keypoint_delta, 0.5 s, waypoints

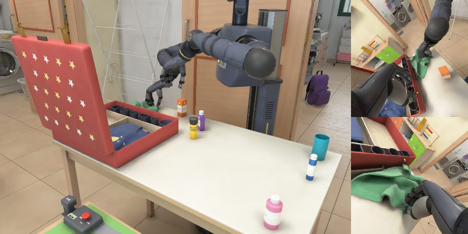R -109 509 1374, 0 100 0, -100 0 5, 9, tips 15 33 125, 21 56 126, 4 58 125, -13 58 122, -28 60 109. L -2 339 1176, 0 100 0, 86 0 -52, 33, tips 15 -23 124, 21 -71 125, 4 -71 125, -13 -72 122, -28 -74 109. Base. Camera 533, 0 38 92, 100 0 0

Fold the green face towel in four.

R497502501493501500510501499t500505500i500493499m500493500r500490500l500490500 L500500500495500502503500498t500500500i500500500m500499500r500500500l500500500
